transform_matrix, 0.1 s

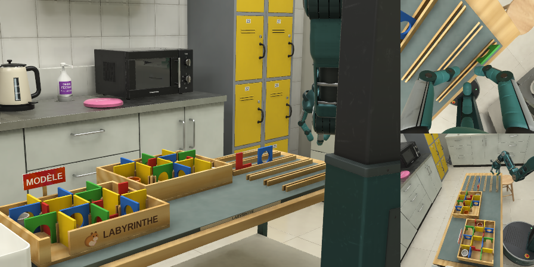R 473 -301 141, 10 -16 -98, -87 -50 -1, 33, tips 0 -25 152, 22 12 152, -22 12 152. Base. Camera -803 724 486, 88 -42 -20, -43 -90 0
matrix: 0.484 -0.869 0.103 0.473 -0.853 -0.495 -0.163 -0.301 0.193 -0.009 -0.981 0.141; gripper: 0.033; thumb: 0.000 -0.025 0.152; index: 0.022 0.012 0.152; middle: -0.022 0.012 0.152
base: 0.000 0.000 0.000

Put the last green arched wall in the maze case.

matrix: 0.356 -0.932 0.072 0.467 -0.916 -0.363 -0.171 -0.349 0.186 -0.005 -0.983 0.137; gripper: 0.034; index: 0.022 0.012 0.153; middle: -0.022 0.013 0.152
